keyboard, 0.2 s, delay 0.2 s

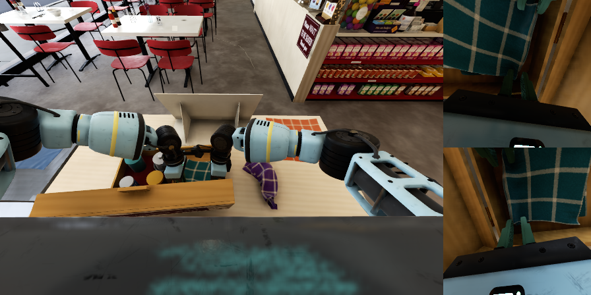R -32 571 283, -20 95 -25, -5 25 97, 17. L -149 572 277, 7 97 -23, -1 -23 -97, 17. Base. Head 0 52. Camera 623, 0 78 62, 100 0 0

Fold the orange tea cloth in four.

R> d2 r21 w5 i2 l1 L> a1 r21 w6 i1 e1
